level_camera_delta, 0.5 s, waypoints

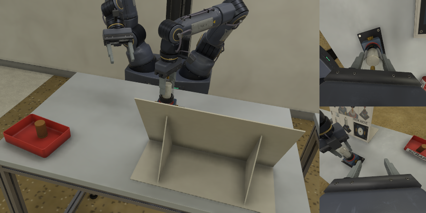R -122 468 1015, 24 64 -73, -95 0 -31, 68. L 54 554 955, 0 100 0, -59 0 -81, 53. Base. Camera 668, 3 56 83, 100 -5 0

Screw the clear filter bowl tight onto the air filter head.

R500500500 L499501501500595500514 B500500500
